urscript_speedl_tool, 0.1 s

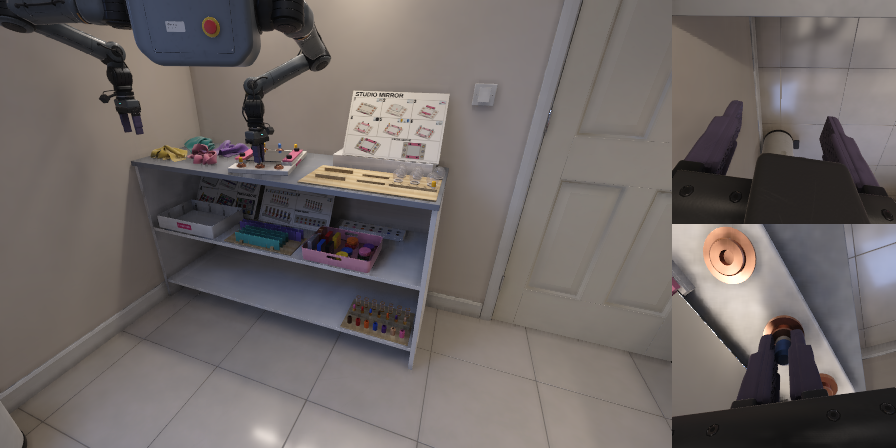R -326 360 1372, 0 100 0, -48 0 -88, 15. L -850 248 1394, 0 100 0, 86 0 -52, 76. Base. Camera 1239, 0 44 90, 100 -1 0

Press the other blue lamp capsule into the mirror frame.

speedl(in_tool([0.000, 0.000, 0.015, 0.00, 0.00, 0.00]), a=5) # right
rq_move(255) # right
speedl(in_tool([0.000, 0.000, 0.000, 0.00, 0.00, 0.00]), a=5) # left
rq_move(48) # left
set_base([0.000, 0.000, 0.00])
